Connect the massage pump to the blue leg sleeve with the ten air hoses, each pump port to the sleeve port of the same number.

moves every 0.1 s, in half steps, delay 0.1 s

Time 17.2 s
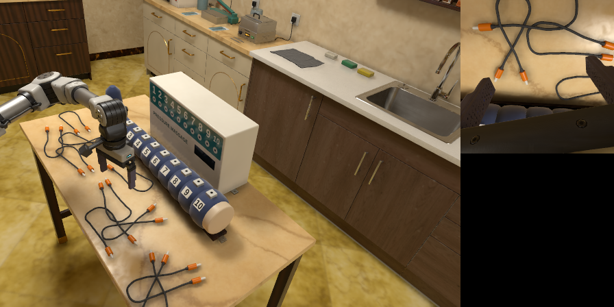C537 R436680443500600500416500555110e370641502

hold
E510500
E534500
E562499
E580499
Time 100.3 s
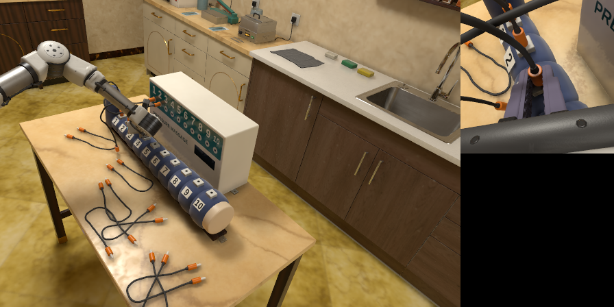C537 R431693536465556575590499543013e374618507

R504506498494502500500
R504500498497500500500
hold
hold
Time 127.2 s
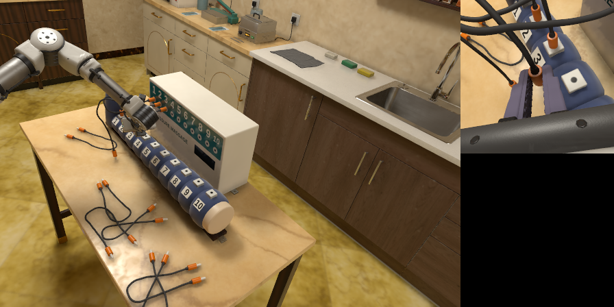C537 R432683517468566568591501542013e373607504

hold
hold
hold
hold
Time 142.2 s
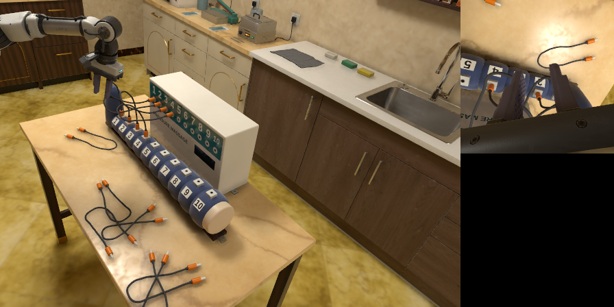C537 R405646508481598503405481524030e327602510

R401566518521438512500e427496481
R414576537524436512500e445500485
R423580548525438511500e458520494
R430582556528438510500e469528500
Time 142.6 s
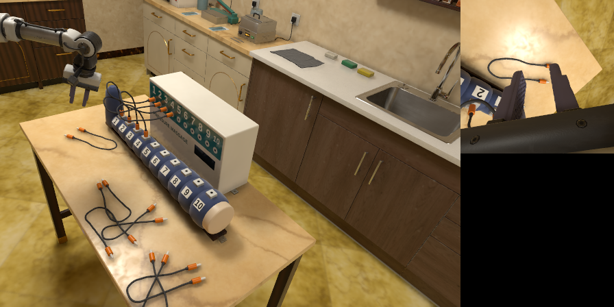C537 R385660511471595506406473477030e311600506

R434582557531440510500e477526502
R435582558531440510500e483518501
R435582558533442510500
R438586561535444508500
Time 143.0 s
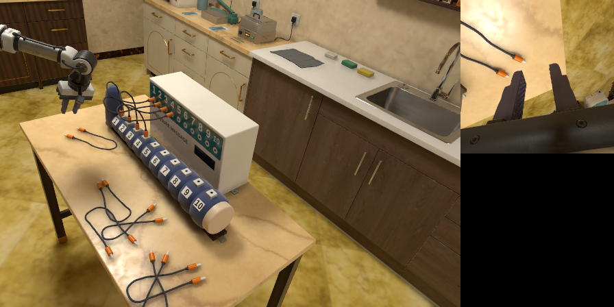C537 R370677523460591510429476434030e306605506

R448592561536446507500e507532514
R474598562532454506500e533536523
R501602558527464505500e551548530
R521590549519478503500
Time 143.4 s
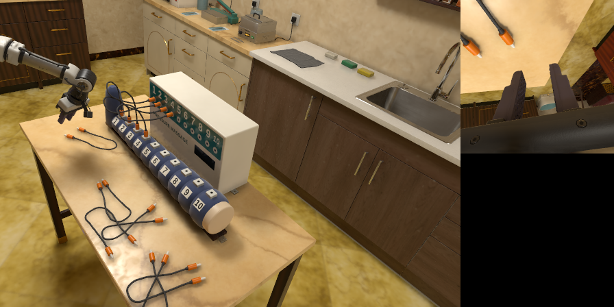C537 R360696536450586513461491408030e308612509

R529572537513488500500
R520540520
hold
R503500500
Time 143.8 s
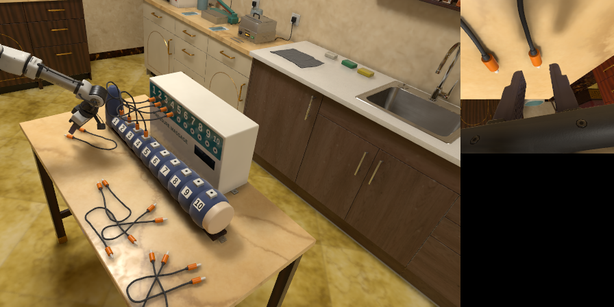C537 R364711544447584515473500404030e317623513

hold
hold
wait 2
R503500500
hold
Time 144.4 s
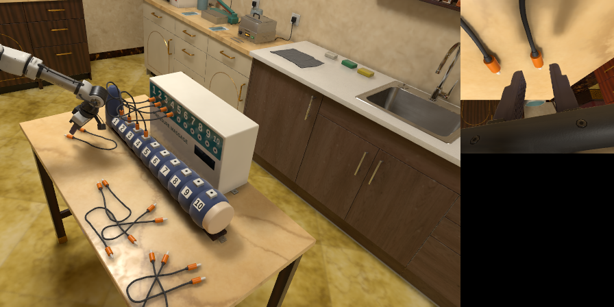C537 R364711544448584515472500404030e317623513

hold
hold
R486520504500498503493
R474536507
R481530504500498503500
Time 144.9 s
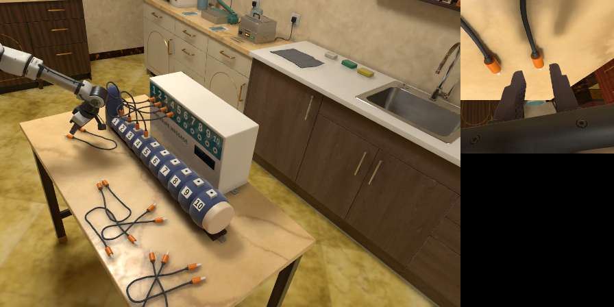C537 R364712544447583515473500404030e317623514

R490512502
R492512501e500500500
R483524504
R482528506
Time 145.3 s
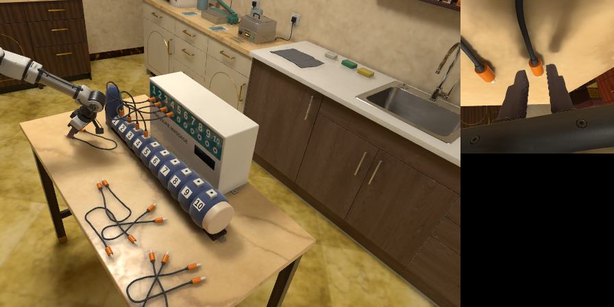C537 R360717545446583515474500404023e316626514

R483524504
R490512502
R497504500
R497504500500500500477
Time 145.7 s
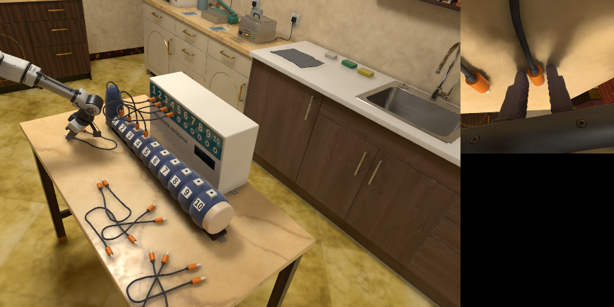C537 R358722546446583515473500404023e315628514

hold
hold
hold
hold
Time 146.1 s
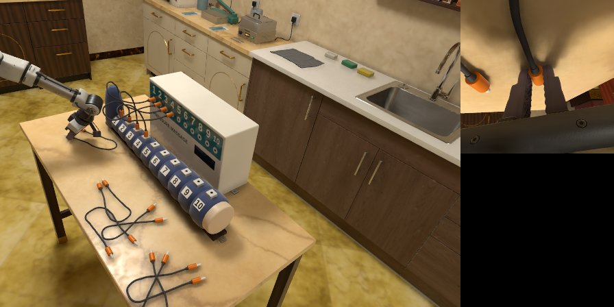C537 R357722546446583515474500404014e314628514

hold
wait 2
R489490491497506503500
R480474483495512503500
R474452472489522504500
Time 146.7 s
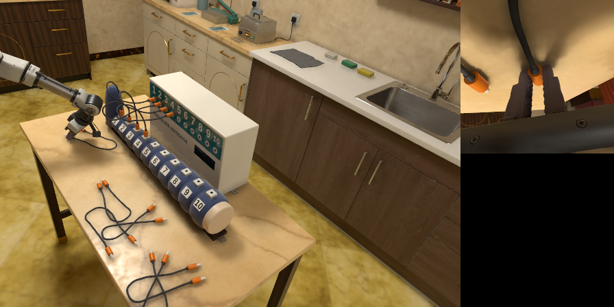C537 R356720545446582516471499404013e312626513

R473438464485532506500e466438479
R487432460478546510500e478430479
R507430461473558514500e494434482
R525436464470566517500e510444488
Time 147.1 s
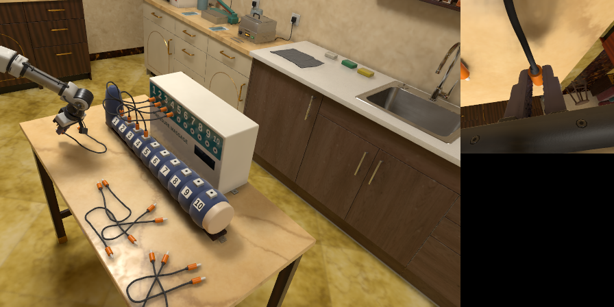C537 R352708537446582521446486417013e307612509

R534442466470568520500e522452492
R540446468470568520500e513478498
R540446468471568522500e511488499
R540446468469566524500
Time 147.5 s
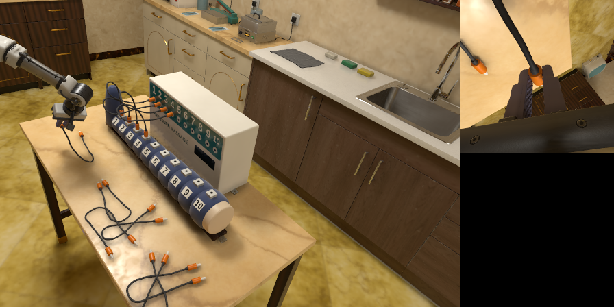C537 R358697531448580530420466451013e310606507

R541444470471566525500
R541446467471566528500
R541446467471566531500e530478499
R541448467473566532500e529492503
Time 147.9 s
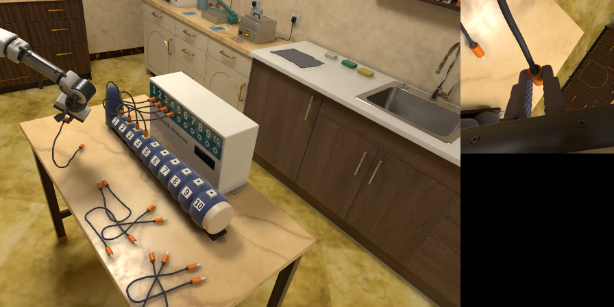C537 R367685524450578539416445502013e314601507

R544452466473564532500e534490503
R545456465473564535500e544480501
R549460463473564538500e554476498
R555468460475562539500e564480499
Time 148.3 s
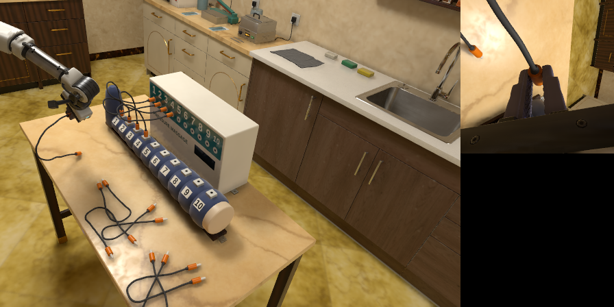C537 R376675517453574548444433548013e321597507

R559476455476562540500e572486501
R563484451476560540500e581494500
R565492448478558542500e589500499
R569502446478556544500e599508497
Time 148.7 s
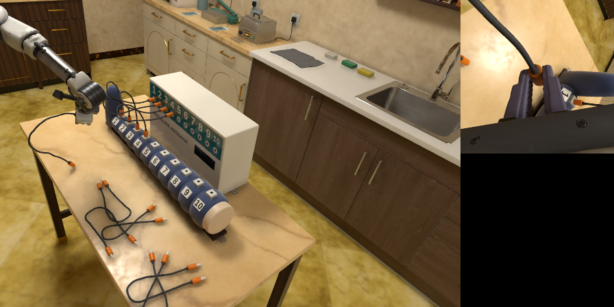C537 R387669507456570556492434575014e336594507

R573508444478556544500e608502487
R575512443478554544500e610504478
R576514444481554544500e607512475
R579516449483552545500e603526474
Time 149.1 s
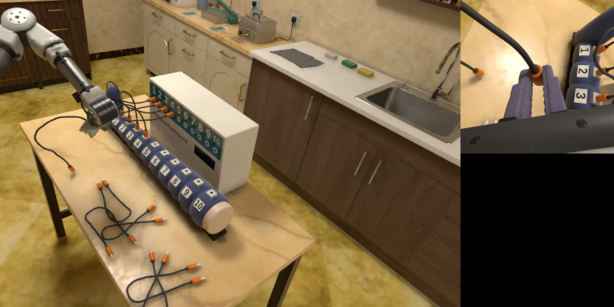C537 R402670495459565564543452576014e358595504

R583516457483550545500e597530472
R587520477484544544500e587534471
R589522499488538539500e573530473
R582524527491528529500e549522479
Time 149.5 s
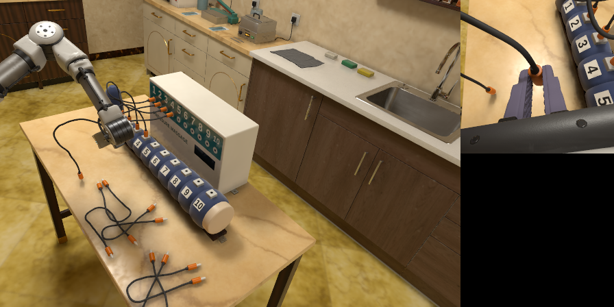C537 R422675487462559571581485556014e383603497

R575522548493520518500e532520487
R566522561497512510500e521520494
R558520565498508506500e517520496
R549518557499506504500
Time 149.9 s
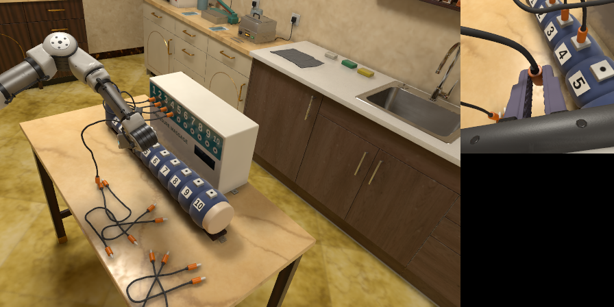C537 R436679495464557573589497546014e388606495

R538512545499504504500
R521506528
R507502511
hold
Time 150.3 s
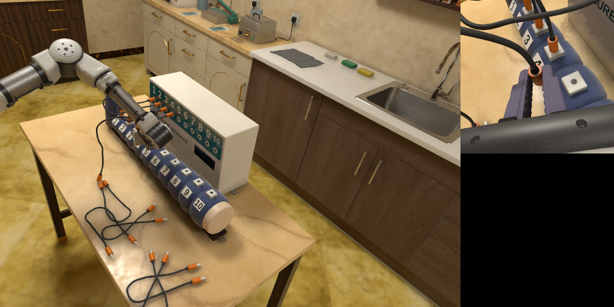C537 R444682504464557574590501543014e391610494

hold
hold
hold
R498500499
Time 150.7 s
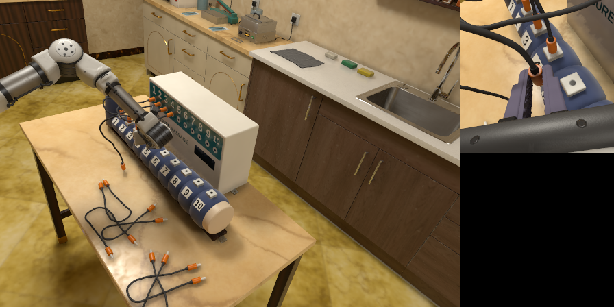C537 R444682504464557574590501543014e390610494

hold
hold
hold
hold
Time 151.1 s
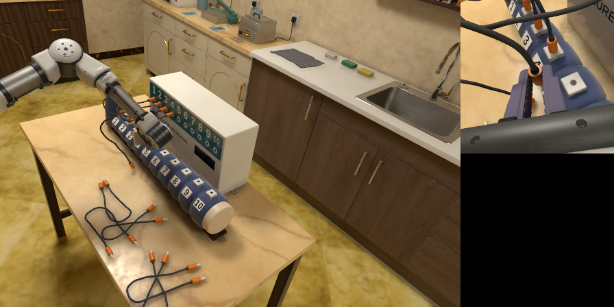C537 R444682504464557574590501543014e390610494

hold
hold
hold
R521502510
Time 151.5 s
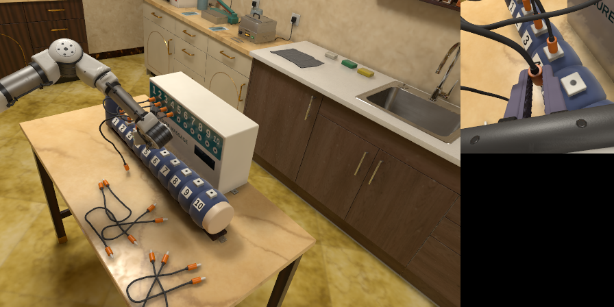C537 R444682504464557574590501543014e390610494

R541504519
R547506522
R541508519503502500500
R528512513
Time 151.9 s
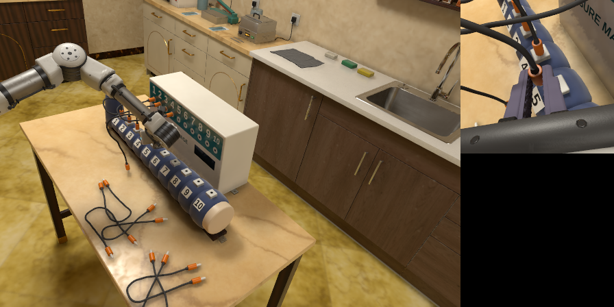C537 R452683507464557574590501543014e395614492

R513516506e512508492
R503518503
R500518500
R498518499
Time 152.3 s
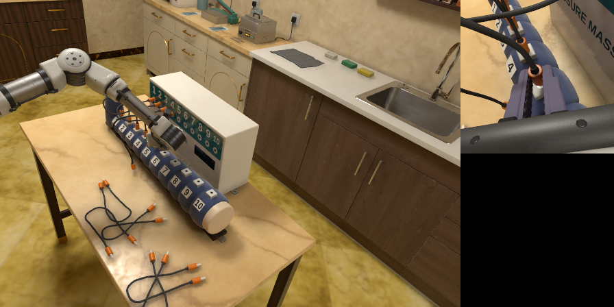C537 R454686509465556575590500543014e397616491

R501518498
R503522500
R502528501496500499500
R502532501494502498500
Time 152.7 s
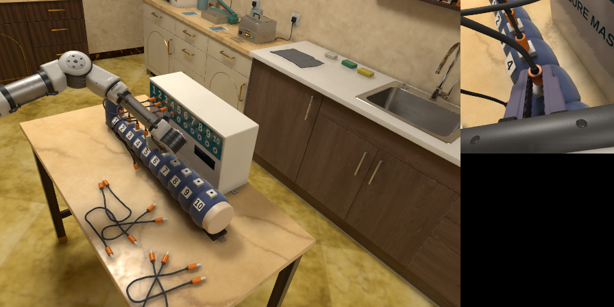C537 R454688508464555575590500543014e398617490

R502532501
R502540501493502496500
R502544501
R502544501
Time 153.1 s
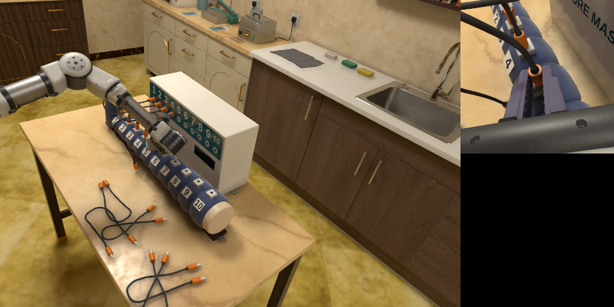C537 R454689509465555576590499543014e398618491

R503534500
R503524500493502499500
R503514500
R503506500496502499500
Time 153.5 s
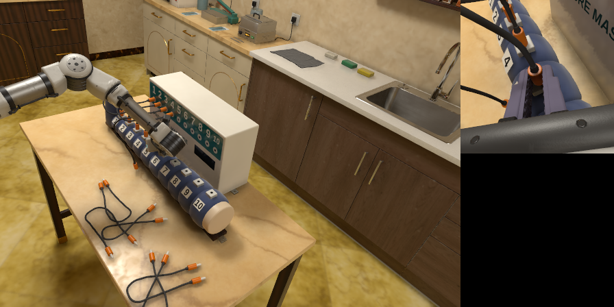C537 R454690509464555575590499543014e398619491

R504498498e498488499
R504498498498500499500
hold
hold
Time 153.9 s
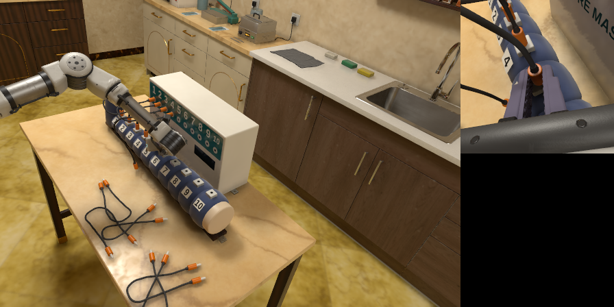C537 R454690509464556575590500543014e397618491

R500500500500500500500
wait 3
R501500498500500500516
hold
hold
R500500500
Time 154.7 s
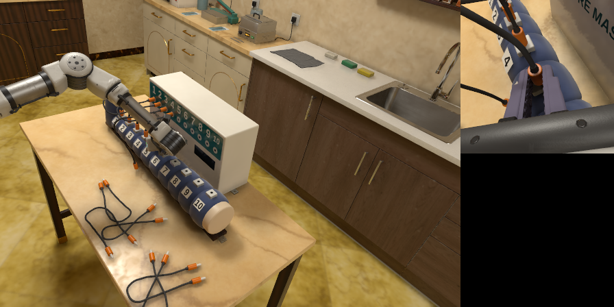C537 R454690509464556575590500543019e398618491

R500500500
R506496490
R513490472500502500500
R499494452500512497500
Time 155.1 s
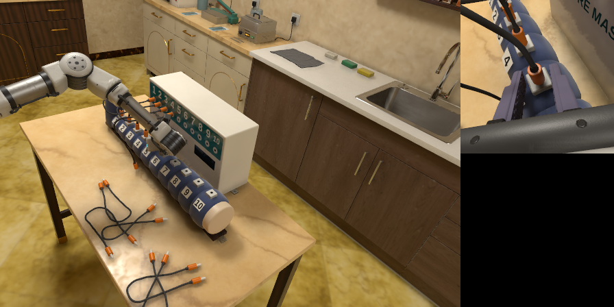C537 R454690508464556575590500543030e398618490

R472504440498526493500
R438520443499540489500e449460533
R417534453499548486500e435458540
R412554468500554487500
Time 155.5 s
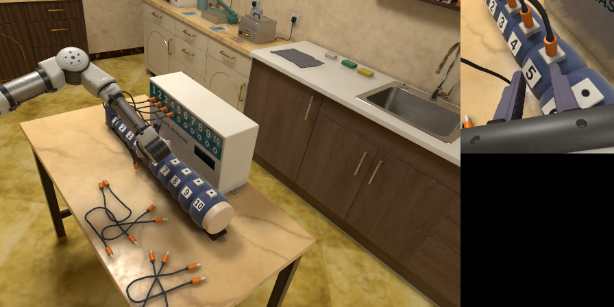C537 R447692496485558580597494522030e390611495

R422570481503558487500
R450576497503552487500
R479572509502540491500e466546534
R497548510501522496500e473546529
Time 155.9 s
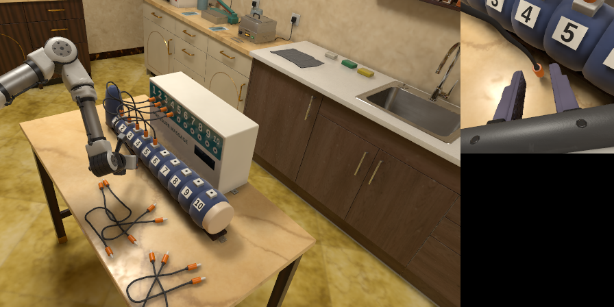C537 R434704492518556581598486488030e383612500

hold
R502502501500502500500
hold
hold
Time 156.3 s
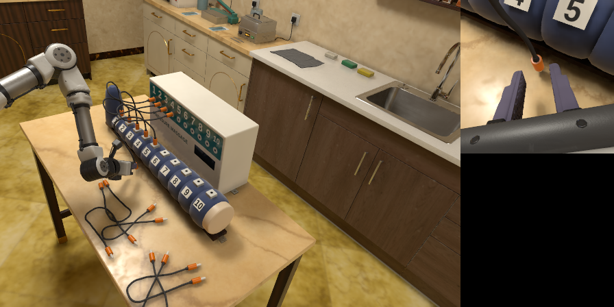C537 R433710494527555579596484478030e379618504

R504510514497496500500
R511522527492494501500
R513528532492494501500
R511524527
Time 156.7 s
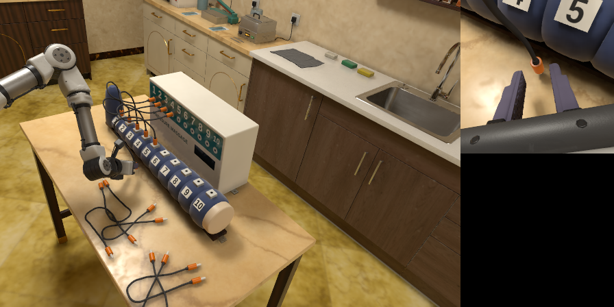C537 R435712497525558577597483481030e377619505

R506520524
R504516519
R504510514
hold
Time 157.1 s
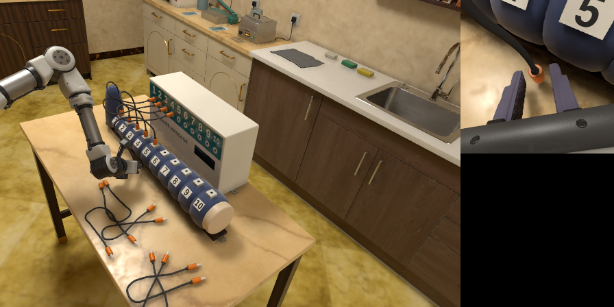C537 R436716502524559577597483482030e377621506

hold
R500500497500500500470
hold
R500500500
hold
